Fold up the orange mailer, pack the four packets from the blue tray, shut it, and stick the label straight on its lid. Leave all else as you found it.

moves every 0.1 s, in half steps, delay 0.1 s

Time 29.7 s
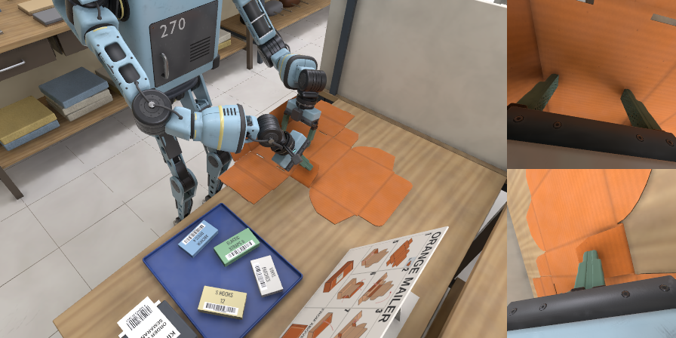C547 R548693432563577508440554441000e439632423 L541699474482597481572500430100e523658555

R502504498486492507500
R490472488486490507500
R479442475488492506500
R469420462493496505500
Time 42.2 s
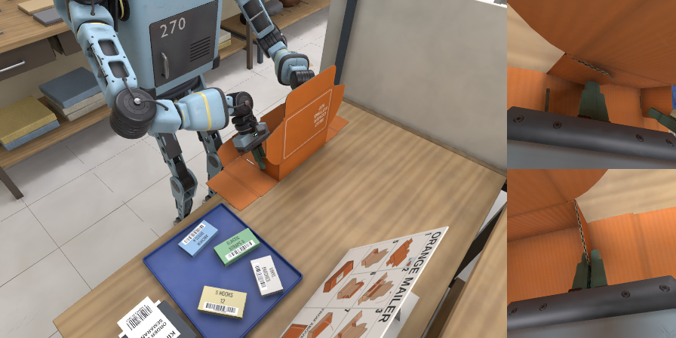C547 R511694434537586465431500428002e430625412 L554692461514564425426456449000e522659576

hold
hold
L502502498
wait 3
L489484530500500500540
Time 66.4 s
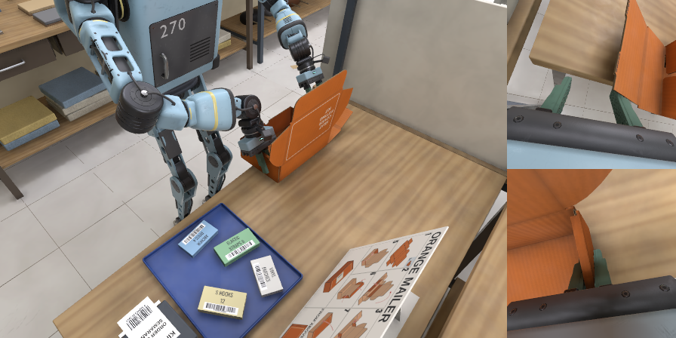C547 R514695430532588466427500432010e435620413 L570694523540574445433483428062e525632623

L479436465501508496500
L474440461503508497500
L469444456502510500500e517504481
L468450452499510506500e516512475
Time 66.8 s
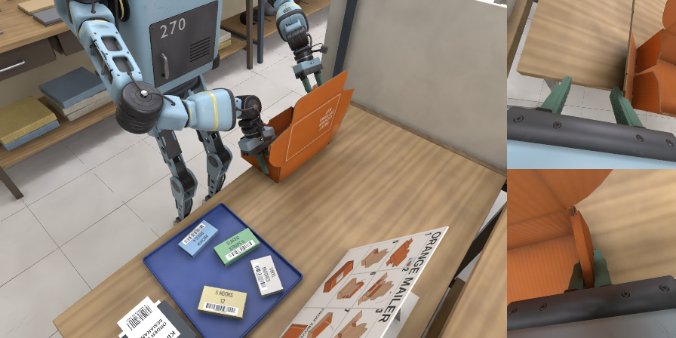C547 R514695430531589466426500433010e435620413 L565680516538574444428485432062e530628622

L467458447495508513500
L465468445496508520500
L472472442494510525500
L478482444495510530500
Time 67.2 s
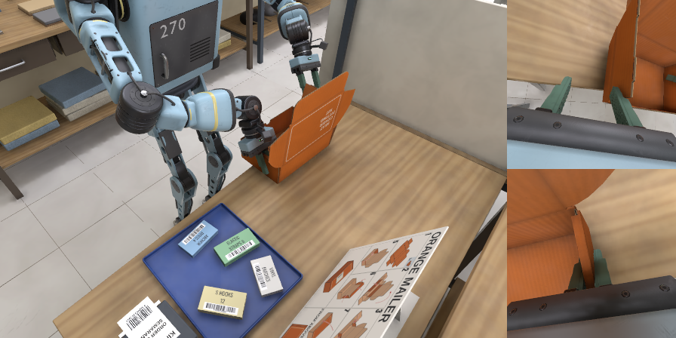C547 R514695430531589466426501433010e435620412 L557672504525576440425476438062e534631615

L484490445495510532500
L485494441495510534500
L483502439496512536500e512532439
L487512440496512534500
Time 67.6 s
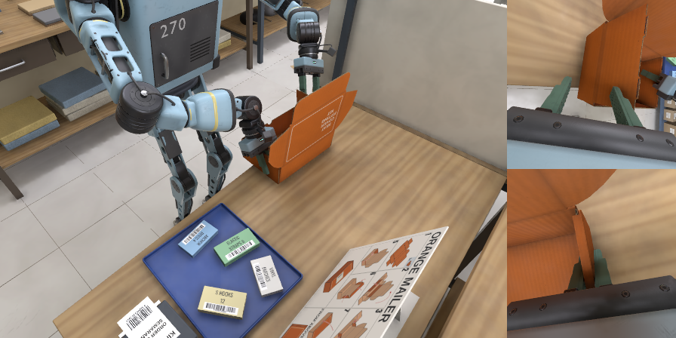C547 R515695430532588466426500432010e435620412 L553670493503577437428457445062e539634605

L487526440498508528500
L488540442502506519500
L496550452508500502500
L508552465514494483500
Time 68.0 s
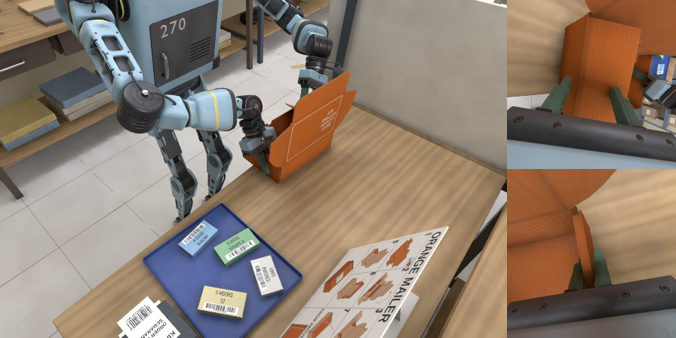C547 R515695430531588465426500433010e435620413 L551676481485576437434445449062e540642591

L512546472516492473500
L518538473517490471500
L519534478517490471500
L519530478517490471500
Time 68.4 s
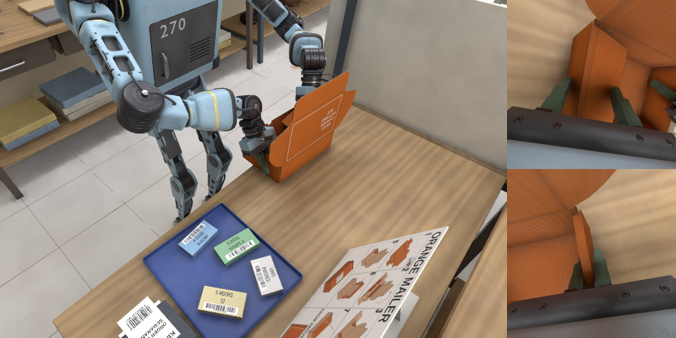C547 R515695430532588465426500432010e435620413 L554686474504584447428465440062e539646581

L517526481517490471500
L519520488516492473500
L531518501516492473500
L542518512516492473500
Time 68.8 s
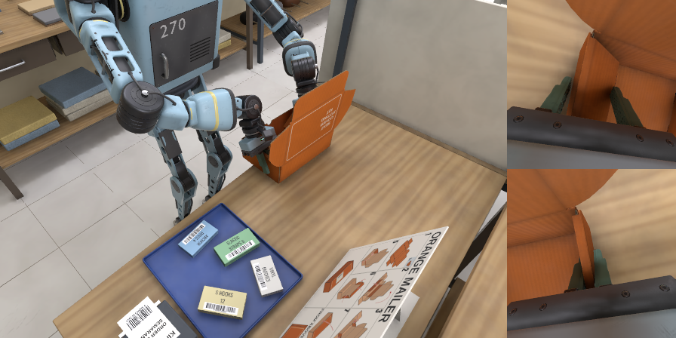C547 R515695430532588465427500432010e435620413 L558690471525587458428488432062e538648572

L530510511510494484500
L512504503503498495500
hold
hold
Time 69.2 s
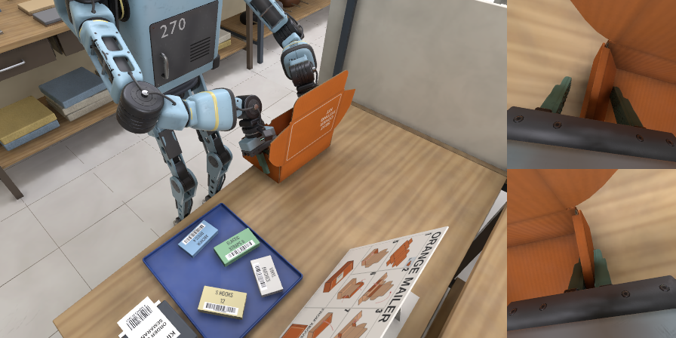C547 R515695430532588465427500432010e435620413 L562692473535587464429499429062e538648569

L502500500500500500460
L502500500500500500460
L502502500500500500460
L502502500500500500460
L509502504502498498471
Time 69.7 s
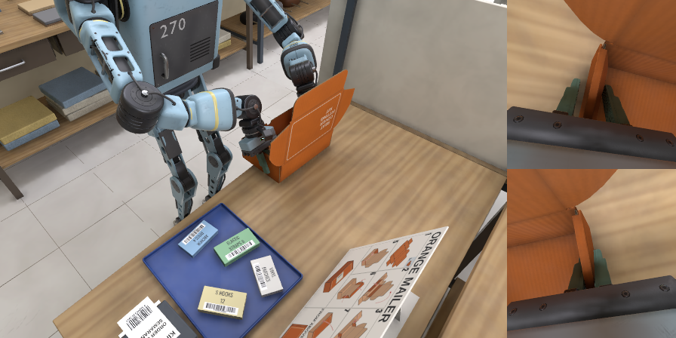C547 R515695430533588466427500431010e435620413 L561692472534587463429498430030e538648569

hold
hold
hold
hold
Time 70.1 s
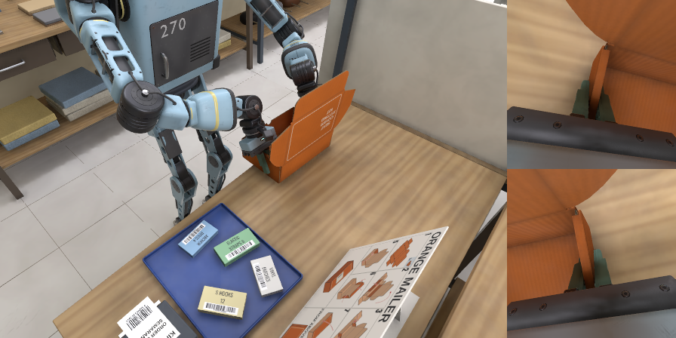C547 R515695430532589466427500431010e435620413 L563692473535586464429499430009e539648570

L500508498500498500497
L498514498
L498522498
L498530498500496502508
L498536500
